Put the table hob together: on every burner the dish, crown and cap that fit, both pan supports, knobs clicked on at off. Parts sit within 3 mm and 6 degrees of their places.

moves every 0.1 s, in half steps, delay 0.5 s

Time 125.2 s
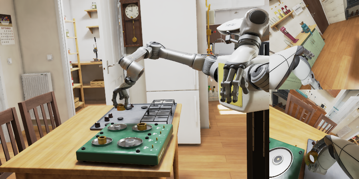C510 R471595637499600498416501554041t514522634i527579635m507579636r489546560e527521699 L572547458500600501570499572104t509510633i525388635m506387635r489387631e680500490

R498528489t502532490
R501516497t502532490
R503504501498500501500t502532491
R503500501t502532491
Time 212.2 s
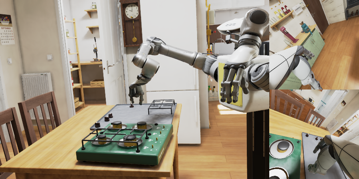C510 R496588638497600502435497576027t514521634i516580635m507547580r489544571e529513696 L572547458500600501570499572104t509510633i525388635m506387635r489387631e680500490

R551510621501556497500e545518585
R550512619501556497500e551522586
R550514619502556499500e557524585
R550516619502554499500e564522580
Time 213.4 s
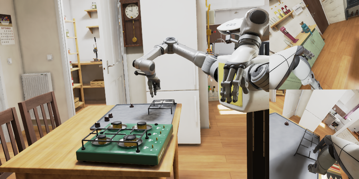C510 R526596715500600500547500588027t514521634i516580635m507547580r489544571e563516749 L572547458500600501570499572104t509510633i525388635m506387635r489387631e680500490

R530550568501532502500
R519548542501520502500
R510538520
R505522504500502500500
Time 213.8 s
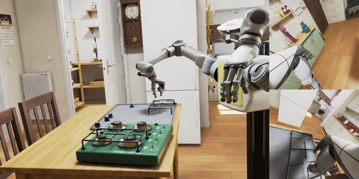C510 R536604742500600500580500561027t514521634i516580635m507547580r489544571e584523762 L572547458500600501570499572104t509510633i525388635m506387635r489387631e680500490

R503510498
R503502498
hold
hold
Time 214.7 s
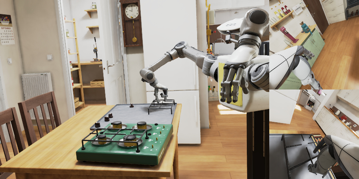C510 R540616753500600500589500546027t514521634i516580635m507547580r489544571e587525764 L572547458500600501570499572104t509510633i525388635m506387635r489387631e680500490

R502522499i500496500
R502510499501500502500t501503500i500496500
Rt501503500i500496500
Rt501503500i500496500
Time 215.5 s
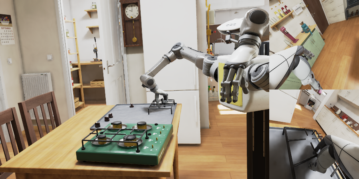C510 R540627753500600500589500546016t515528634i516573635m507547580r489544571e582527762 L572547458500600501570499572104t509510633i525388635m506387635r489387631e680500490

Rt500503500i500495500
Rt500503500i500495500
Rt501503500i501495500
Rt501503500i501495500
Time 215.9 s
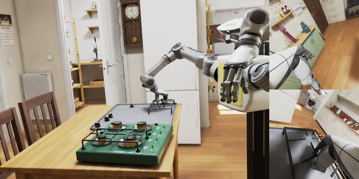C510 R540627753500600500589500546011t515531634i517569635m507547580r489544571e582527762 L572547458500600501570499572104t509510633i525388635m506387635r489387631e680500490

Rt501503500i501495500
Rt500503501i500495500
Rt501503501i500499500
Rt501504500
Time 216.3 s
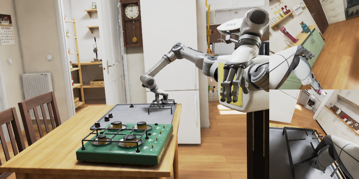C510 R540627753500600500589500546005t516535634i517563636m507547580r489544571e582527762 L572547458500600501570499572104t509510633i525388635m506387635r489387631e680500490

Rt500506498i501493498
R502492499t502516494i503482493m500500497r500500497
R503486501t502524489i505473487
R502478499t502522490m500500496r500500497
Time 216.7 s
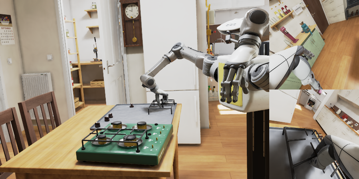C510 R541627753500600500589500546000t516538634i518559636m507547580r489544571e582527762 L572547458500600501570499572104t509510633i525388635m506387635r489387631e680500490

R503472498t502524489i505475487m500500497r500500497
R502474496t502524489m500500497r500500497
R502480499t502524489m500500497r500500497
R502488499t502524489m500500497r500501497
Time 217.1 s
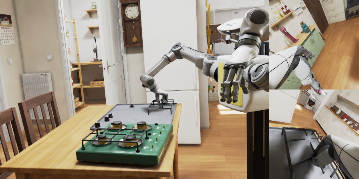C510 R540626753500600500589500547000t517543634i518554635m507547579r489544570e582527763 L572547458500600501570499572104t509510633i525388635m506387635r489387631e680500490

Rt502524489m500500497r500501497
Rt502524489m500500497r500501497
Rt502524489m500500497
R503492498t502524489i505475487m500500497r500501498
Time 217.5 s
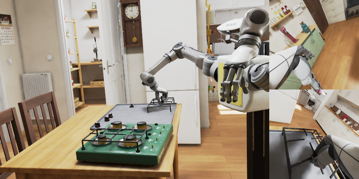C510 R540622753500600500589500546000t517543633i519553635m507547575r489544566e584526763 L572547458500600501570499572104t509510633i525388635m506387635r489387631e680500490

R501482494t502524489m500501498
R498470489500504500500t502524489r500501499
R493456474500508500500t502524490m500501499
R484448456500514500500t502524490
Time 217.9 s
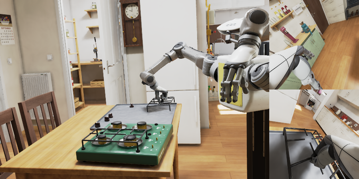C510 R540622753500600500589500546000t517543633i518553635m507547571r489545562e585526763 L572547458500600501570499572104t509510633i525388635m506387635r489387631e680500490

R474446431501522502500t502524490
R466450415501528502500t502524489
R464456407500530500500t502525489
R463464406500530500500t502524489
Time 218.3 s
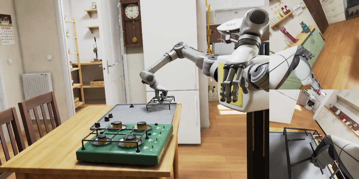C510 R540619752500600500589500546000t517543633i518553635m507548568r489546560e585526763 L572547458500600501570499572104t509510633i525388635m506387635r489387631e680500490

R462468404500530500500t502524489
R462472401500530500500t502524489e430492459
R461476399498532501500t502524490i505474487
R461478399498532501500t502524490
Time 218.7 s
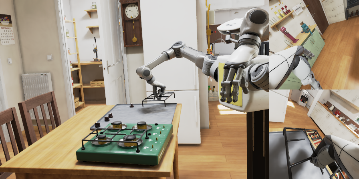C510 R534608736499600501596501529000t517543633i518553635m507549568r489546560e577524760 L572547458500600501570499572104t509510633i525388635m506387635r489387631e680500490

R462480401498532501500t502524490
R462482401499532503500t502525489
R461484399499534503500t502525489
R461484399498534501500t502525489e444498448
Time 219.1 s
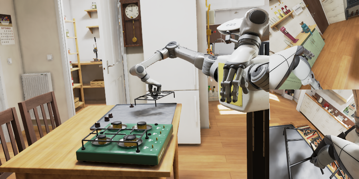C510 R526602716500600502600500508000t517543633i518553635m507549568r489546560e564523752 L572547458500600501570499572104t509510633i525388635m506387635r489387631e680500490

R460486398498532501500t502525489e447496446
R460488398499532503500t502525489
R461492399499532503500t502525489
R459492400499534503500t502525489
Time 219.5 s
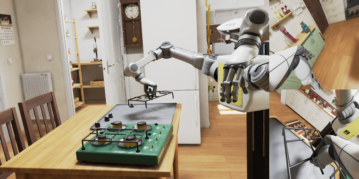C510 R518599697500600502599501487000t517542633i519553635m507549568r489546560e555523745 L572547458500600501570499572104t509510633i525388635m506387635r489387631e680500490

R460494398499534503500t502525489
R461494399499532503500t503525489
R461498399499532503500t503525489
R460500398499534503500t503525489e461508433
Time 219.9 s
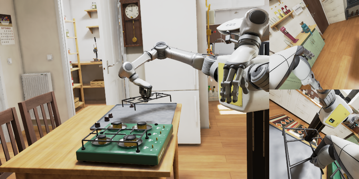C510 R510596676500600503593501464000t517543633i519553635m507549568r489546560e544522734 L572547458500600501570499572104t509510633i525388635m506387635r489387631e680500490

R460502398499534503500t503525489e462512432
R460504398499532503500t503525489e466512429
R461512399499532503500t503525489e467518428
R461516402499532503500t503525489e470522429
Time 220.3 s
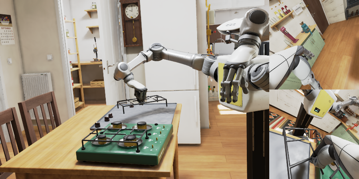C510 R501596655501600503582501443000t517543633i519553635m507549568r489546560e536524722 L572547458500600501570499572104t509510633i525388635m506387635r489387631e680500490

R465524409499530503500t503525489e472530432
R469530420499528503500t503525489e476532439
R480534444498520504500t503525489e482532455
R487534468498512504500t503525489e488526470
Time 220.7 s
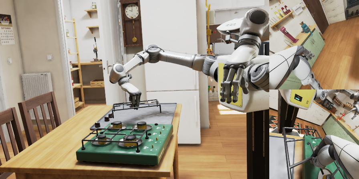C510 R493597634502600504566502425000t517543633i519553635m507549568r489546560e528526708 L572547458500600501570499572104t509510633i525388635m506387635r489387631e680500490

R496526486t503525489
R500514496t503525489
R502504499t503525489
Rt503525489
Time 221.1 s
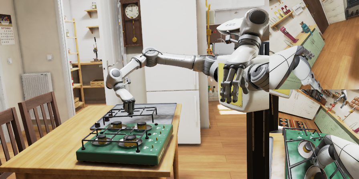C510 R485603613503600504547502412000t517543633i519553635m507549568r489546560e523532693 L572547458500600501570499572104t509510633i525388635m506387635r489387631e680500491

Rt503525489i505474486
Rt503525489
Rt503525489
R503494501503502501500t503525489
